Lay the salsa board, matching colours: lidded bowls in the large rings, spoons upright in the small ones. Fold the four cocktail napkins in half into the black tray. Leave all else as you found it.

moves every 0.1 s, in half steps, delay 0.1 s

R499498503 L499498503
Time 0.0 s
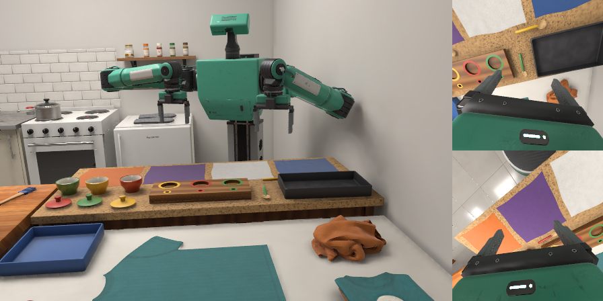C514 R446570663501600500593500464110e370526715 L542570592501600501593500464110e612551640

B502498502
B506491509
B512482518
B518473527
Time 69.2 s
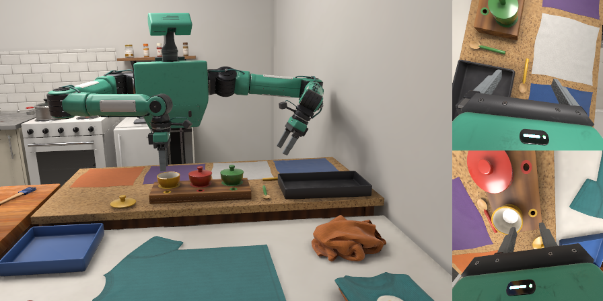C514 R442595576500600500505500400050e350538604 L553594620450586497495500600110e600543713

R405520463
R407526469
R414532479
R427534488
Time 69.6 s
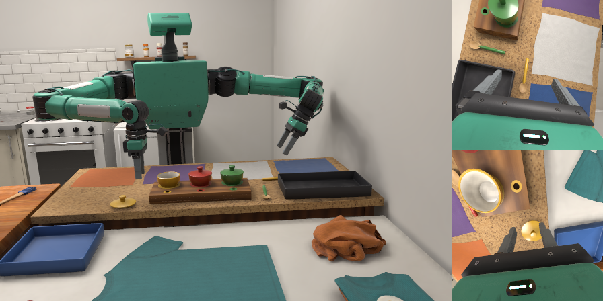C514 R421601568500600500505500400050e336541609 L553594620450586497495500600110e600543713

R443530495
R459522496
R478512499
hold
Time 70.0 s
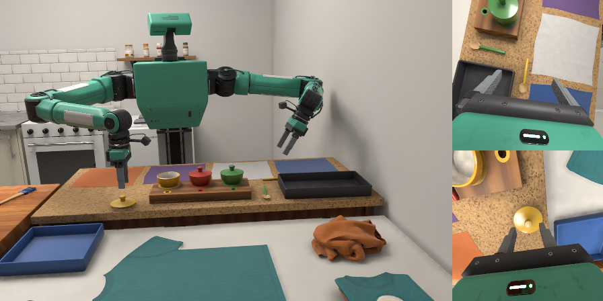C514 R412606566500600500505500400050e330543612 L553594620450586497495500600110e600543713

hold
hold
R499514503
R499530503502500499500
R498540501
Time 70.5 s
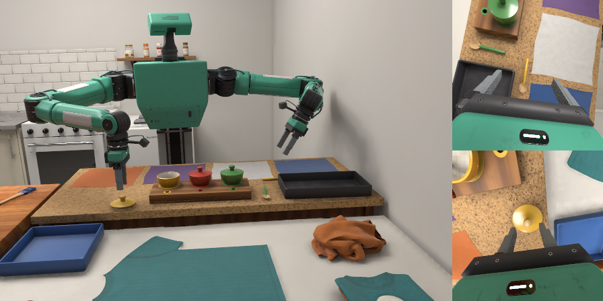C514 R412608566500600500505500400050e330544612 L553594620450586497495500600110e600543713

R498538501
R499532503
R499522503
R496512502
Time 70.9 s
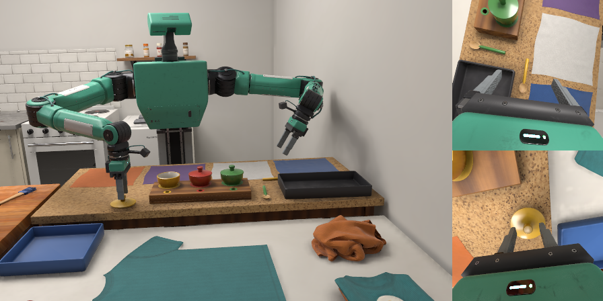C514 R412616566500600501505501400050e331547612 L553594620450586497495500600110e600543713

hold
hold
R499498503
R499498503500498500495
hold
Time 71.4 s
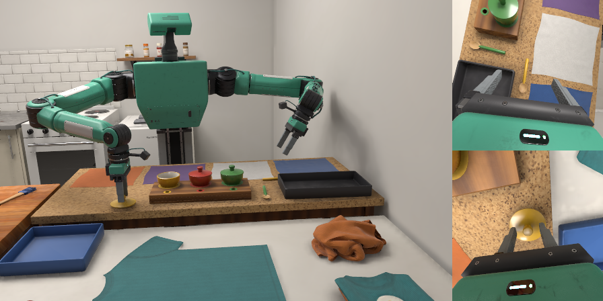C514 R412617566500600500505500400050e331548612 L553594620450586497495500600110e600543713

hold
hold
hold
R498498501500500500495
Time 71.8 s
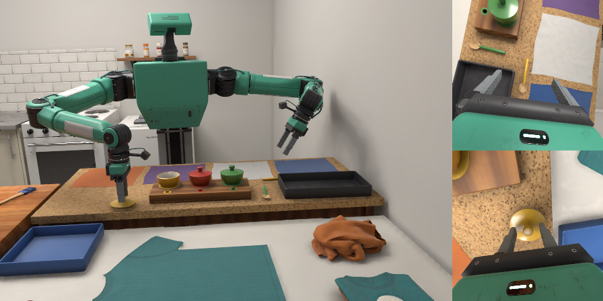C514 R412617566500600501506501400045e331548612 L553594620450586497495500600110e600543713

hold
R499498503500500500495
hold
R498498501500500500495
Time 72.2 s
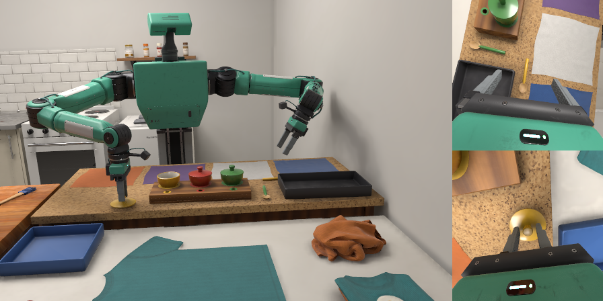C514 R412617566500600501506501400035e331548612 L553594620450586497495500600110e600543713

hold
R498498501500500500495
hold
R497500503500500500495
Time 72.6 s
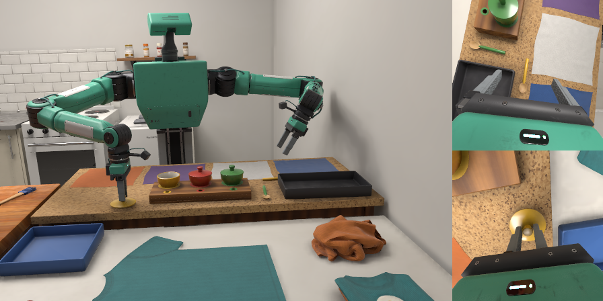C514 R412617566500600501506501400025e332548612 L553594620450586497495500600110e600543713

hold
R497500503500500500495
hold
R498500501500500500495
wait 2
R499480503
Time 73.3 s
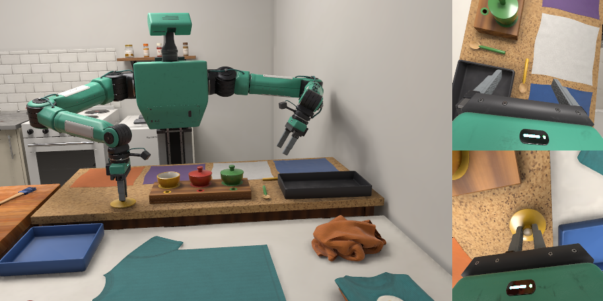C514 R412617566500600501506501400021e332548612 L553594620450586497495500600110e600543713

R501456502
R503430503
R507416506e500460496
R515414515e506460493
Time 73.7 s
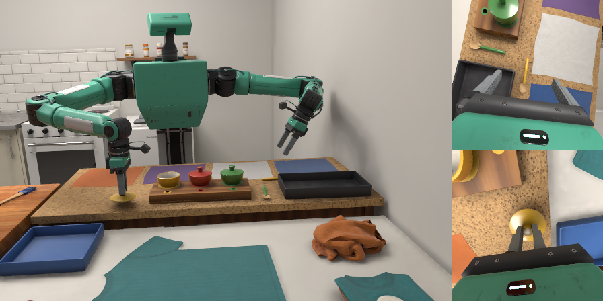C514 R413607567500600501506501400021e331542612 L553594620450586497495500600110e600543713

R529424526e515462489
R547448543500502500500e525480487
R558470553e532492484 Le499502494
R564488561e540500482
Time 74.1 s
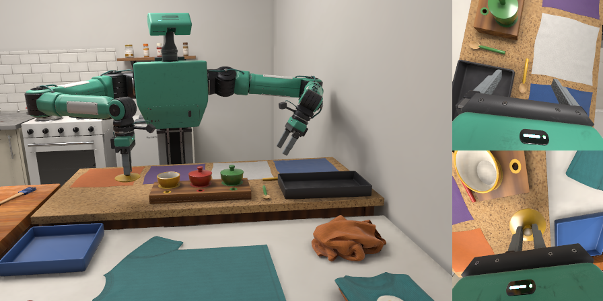C514 R422593574500600500505500400021e335537609 L553594620450586497495500600110e600542713

R564498561e540502482
R566498560497500499500
R564500561
R566498550
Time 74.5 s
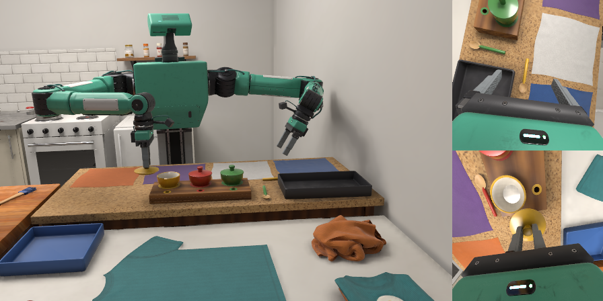C514 R434593585500600499505499400021e344537606 L553594620450586497495500600110e600543713

R562500536
R550502519
R538502507
R519500503
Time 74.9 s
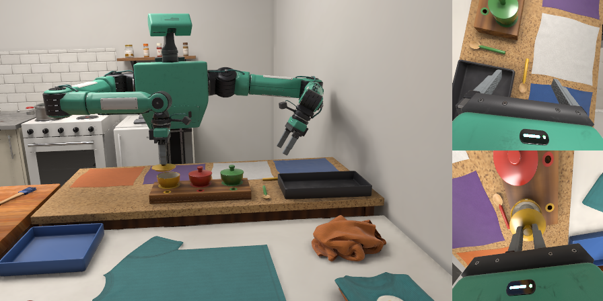C514 R447594592500600499505499400021e354538603 L553594620450586497495500600110e600543713

hold
R496498502
hold
hold
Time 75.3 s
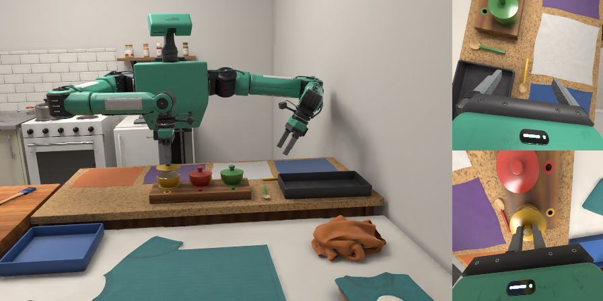C514 R448594592500600499505499400021e355538603 L553594620450586497495500600110e600543713

hold
R499514503
R497528503
R497524503
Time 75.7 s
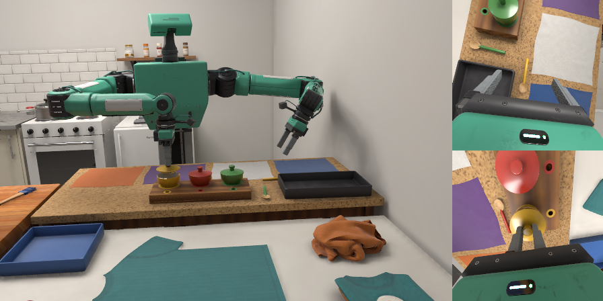C514 R448597592500600500505500400021e355540603 L553594620450586497495500600110e600543713

hold
hold
hold
R498500501
R498504501
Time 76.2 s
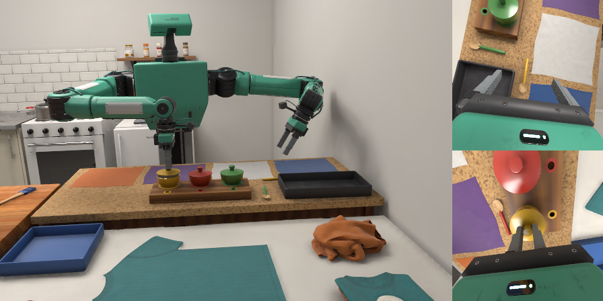C514 R448598592500600499505499400021e355540603 L553594620450586497495500600110e600543713

R496506502
R497506503
R497506503
R498508501
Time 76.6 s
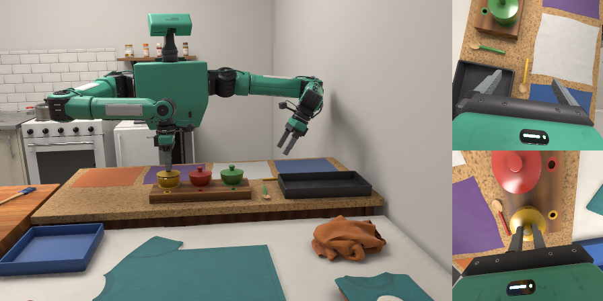C514 R448600592500600499505499400021e355541603 L553594620450586497495500600110e600543713

R498508501
R498506501
R498498501
hold
hold
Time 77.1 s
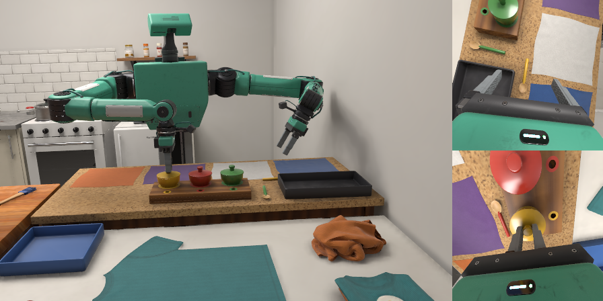C514 R448601592500600500505500400021e355542603 L553594620450586497495500600110e600543713

R497498503
hold
hold
R498498501500500500529 L498498501500500500460
L498498501500500500460
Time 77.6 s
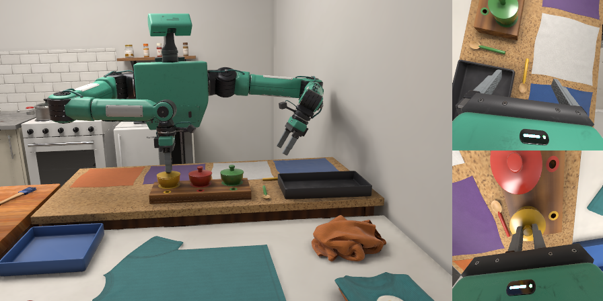C514 R448601592500600499505499400021e355542603 L553594620450586497495500600110e600543713

L497498503500500500460
L497498503500500500460
L496496502500500500460
L498496501500500500479
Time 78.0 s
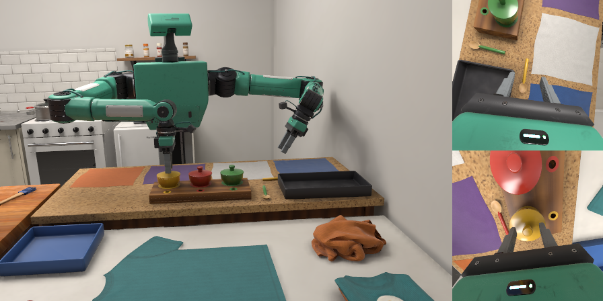C514 R448601592500600500505500400050e355542603 L553594620450586498495500600034e600543713

hold
hold
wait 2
R497494503 L496500502
R497474503 L496504502
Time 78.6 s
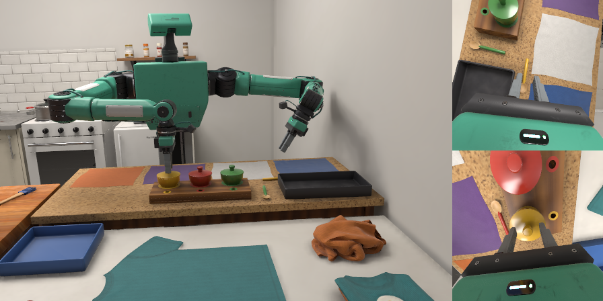C514 R448601592500600500505500400050e355541603 L553594620449586498495500600024e600543713

R496454500501500497500 L496508502
R488444492501500487500 L496512502
R478448484501500478500 L496514502
R470466476502500471500 L494516501
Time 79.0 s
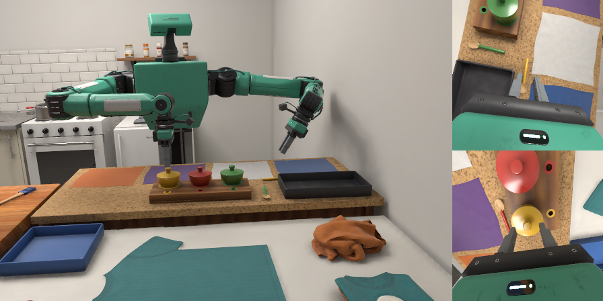C514 R447592591506600500505499400050e349538604 L553596620449586498495500600024e600544713

R466484473503498466500 L494518501
R466494473502498464500 L496518502
R466496473502500464500 L498518501
R468498472503500466500 L498518501
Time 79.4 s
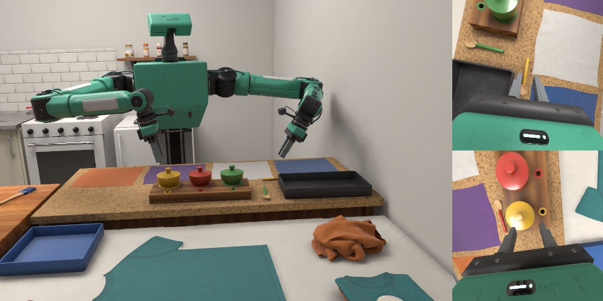C514 R441589585529596501505500400050e333544611 L552600620450586498495500600024e600545712

R468500472503500466500 L496518502
R467504475502500464500 L496518502
R465506476502500464500 L496518502499498498500
R465510476503500466500 L496516502
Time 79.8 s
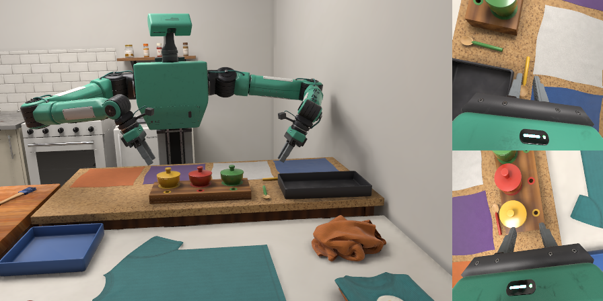C514 R434589579552585503505500400050e320551620 L552605620449586498495500600024e599546712

R465510476503500466500 L496516502
R465512476502500464500 L498518501
R465510476502500464500 L498518501
R465510476502500464500 L496518502
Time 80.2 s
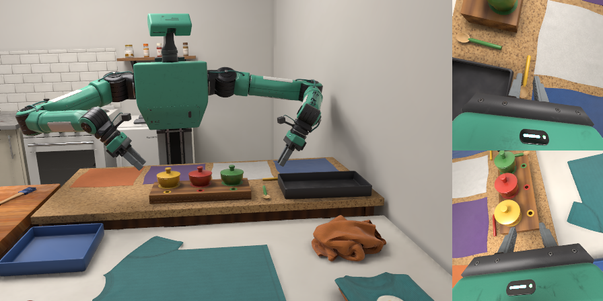C514 R427591573572570504505500400050e312559628 L552609620450587497494500600024e599547712

R467508475500500465500 L496518502
R468508477502500469500 L496516502
R471506480501500473500 L496514502
R478506486501500478500 L498510501
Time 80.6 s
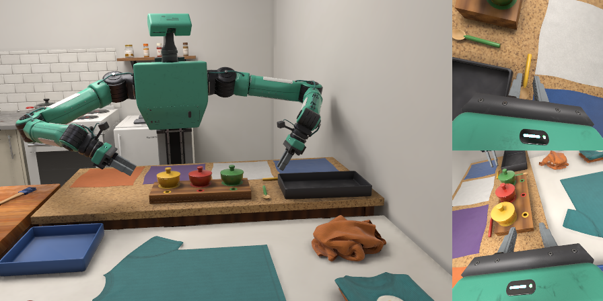C514 R420593568586551505505500400050e309567635 L551612620450587497494500600024e599548711

R485504491500500485500 L498506501
R492500497500500491500
L499500503
hold
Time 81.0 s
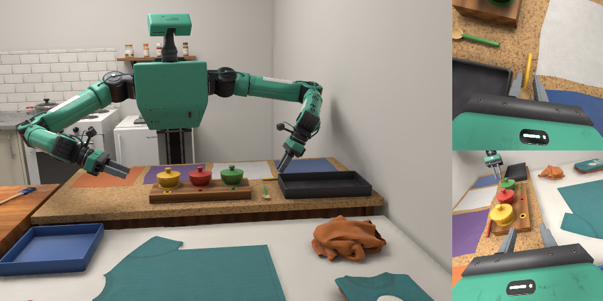C514 R418594566591542505505500400050e309570636 L551614620450587497494500600024e599549711

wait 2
L499500503
L503514501
L504528500
L504522500
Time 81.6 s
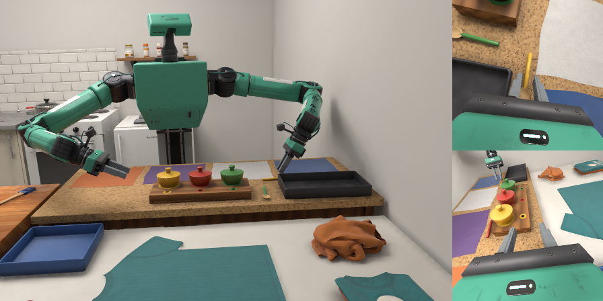C514 R418594566591542505505500400050e309570636 L552616620450587497494500600024e599550711

hold
L498498501
hold
hold
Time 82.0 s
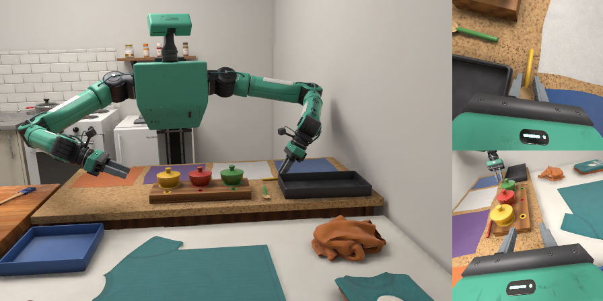C514 R418594566591542505505500400050e309570636 L552618620450587497494500600024e599550710

L498500501
L498502501
L499504503
L499504503
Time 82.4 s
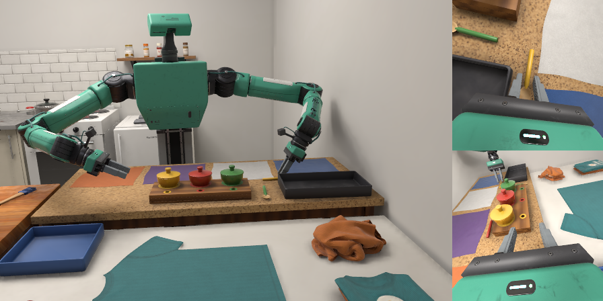C514 R418594566591542505505500400050e309570636 L552619620450587497494500600024e599550710

L499506503
L498506501
L498504501
L499504503
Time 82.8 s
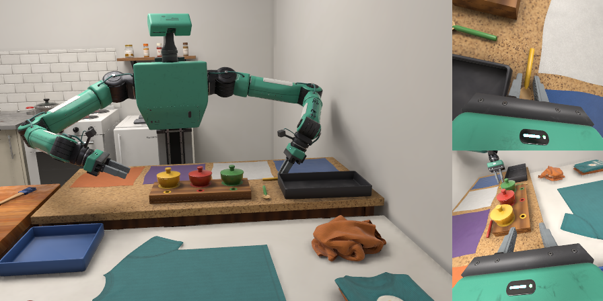C514 R418594566591542505505500400050e309570636 L552620620450587497494500600024e598551710

L499504503
L501504502
hold
L498498501
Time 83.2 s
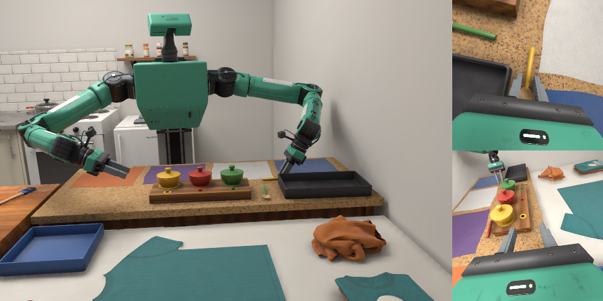C514 R418594566591542505505500400050e309570636 L552622620450587497494500600024e598551710

hold
hold
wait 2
L499500503
L499502503
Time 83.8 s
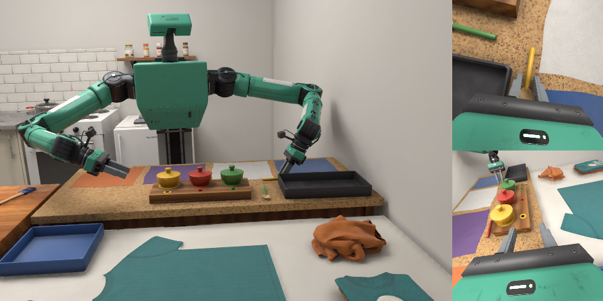C514 R418594566591542505505500400050e309570636 L552622620450587497494500600024e598551710

L501504502
hold
L498502501
L498504501
L499498503
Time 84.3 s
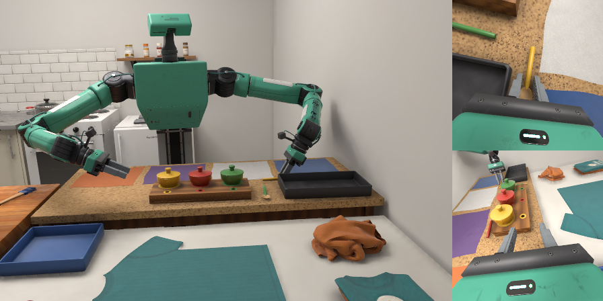C514 R418594566591542505505500400050e309570636 L552622620450587497494500600024e598552710

hold
L498498501
hold
hold
hold
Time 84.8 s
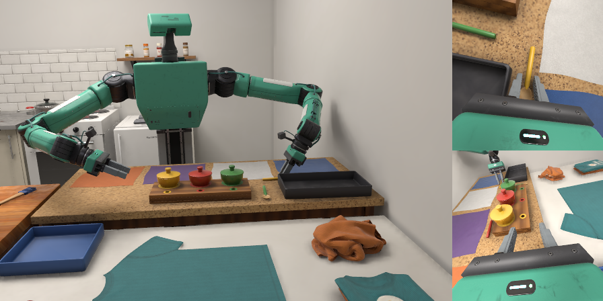C514 R418594566591542505505500400050e309570636 L552622620450587497494500600024e598552710

hold
L499496503
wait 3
L498498501500500500476
hold
hold
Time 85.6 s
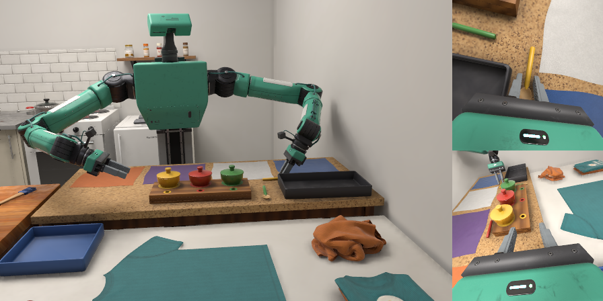C514 R418594566591542505505500400050e309570636 L552622620450587497494500600011e598551710

hold
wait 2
L499474503
L496446502
L488416499496506500500
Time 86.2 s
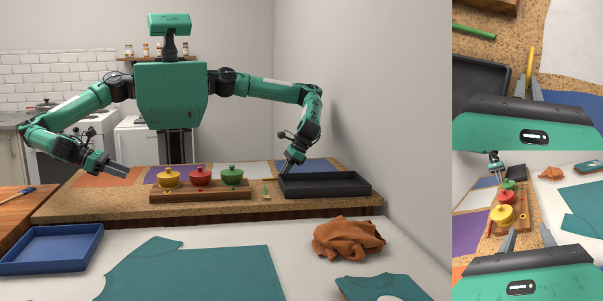C514 R418594566591542505505500400050e309570636 L552619620450587497494500600010e599550711

L482404493492512501500
L476414486484520503500
L473436479479528503500
L470456476477532503500
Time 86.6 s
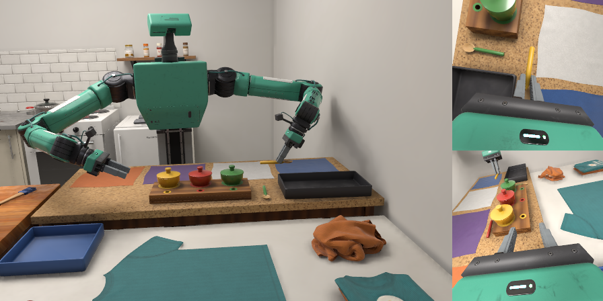C514 R418594566591542505505500400050e309570636 L548602617449586495505508600010e599548710

L472466475476532504500
L471472478476530504500
L471474478476530504500
L471474478476532504500
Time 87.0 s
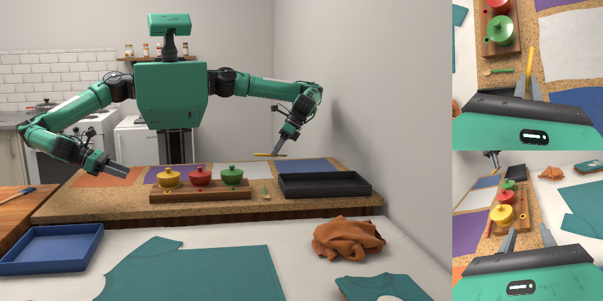C514 R418594566591542505505500400050e309570636 L542595612445583493526525593010e598550705

L472476477476532504500
L472476477476530504500
L472474477476530504500
L472474477476530504500
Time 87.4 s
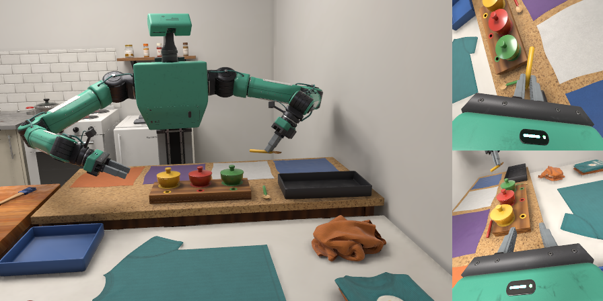C514 R418594566591542505505500400050e309570636 L537590607441580491545542579010e597553700

L471474478476532504500e490508463
L471476478475530502500
L472474477475530502500
L473476479476530504500
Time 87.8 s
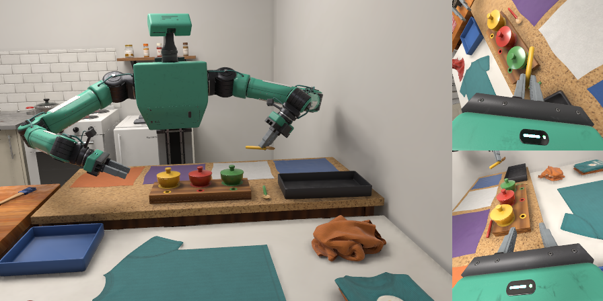C514 R418594566591542505505500400050e309570636 L531585601437577491559555558010e595555693

L471476480476532504500
L469476479476530504500
L469478479475530502500
L467480480475530502500
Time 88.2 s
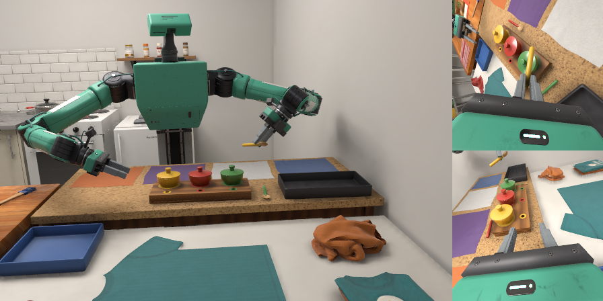C514 R418594566591542505505500400050e309570636 L525581596432573493568566533010e592558686

L465482480473530503500
L461484482473528503500
L462486484476526504500
L476490491484518503500
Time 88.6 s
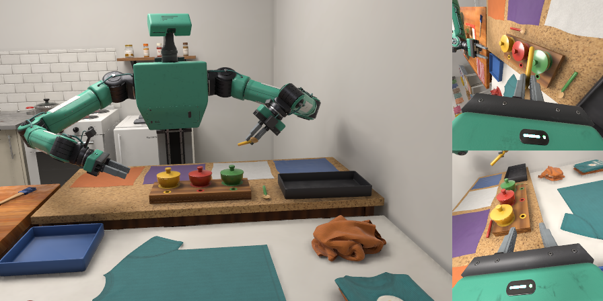C514 R418594566591542505505500400050e309570636 L518577592430571494571571505010e588561679

L490496498
hold
hold
hold
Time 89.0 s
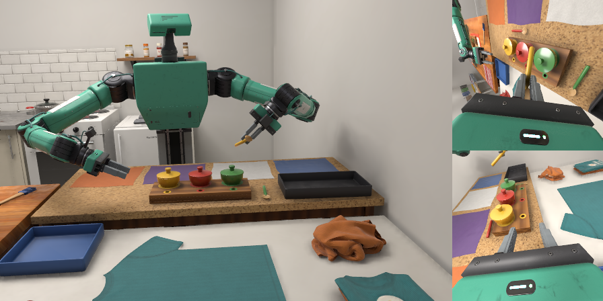C514 R418594566591542505505500400050e309570636 L516577591428570495570572498010e587561678

L501498502
L503498501
L503498503
hold
hold
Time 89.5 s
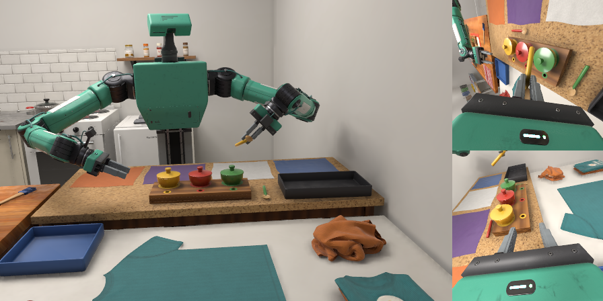C514 R418594566591542505505500400050e309570636 L516577591429570494570571498010e588561678

hold
L482496493487512501500
L463494486477522503500
L452494484471526504500
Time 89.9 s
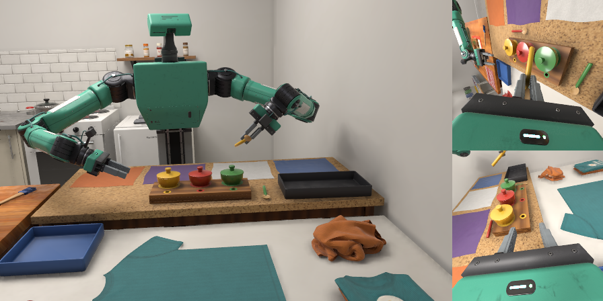C514 R418594566591542505505500400050e309570636 L513576589427568495568572487010e586563676

L450496485471526504500
L448498486469526505500
L448500486470526507500
L446500487470524507500e473518468
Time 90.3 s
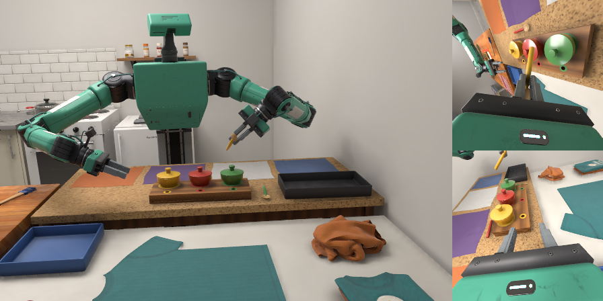C514 R418594566591542505505500400050e309570636 L502576586424564495560568459010e581567670

L446500487469524505500
L446500487469524505500
L446500487469526505500
L446500487469526505500
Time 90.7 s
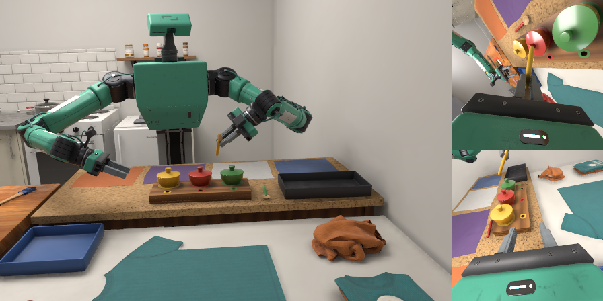C514 R418594566591542505505500400050e309570636 L490577583420560496548559435010e575571664

L446500487469524505500
L446500487472524506500
L447500488472524506500
L447502488469524505500
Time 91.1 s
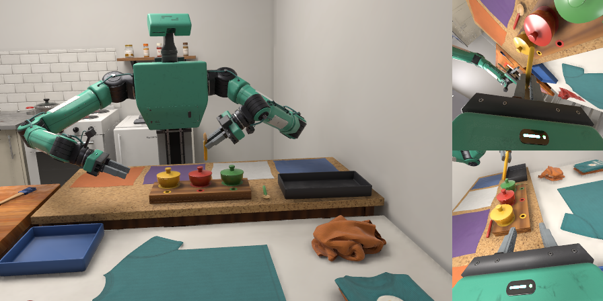C514 R418594566591542505505500400050e309570636 L479577580417556498532545417010e567576658

L447502488469526505500
L447500488469526505500
L447500488469524505500e459506468
L447500488469524505500
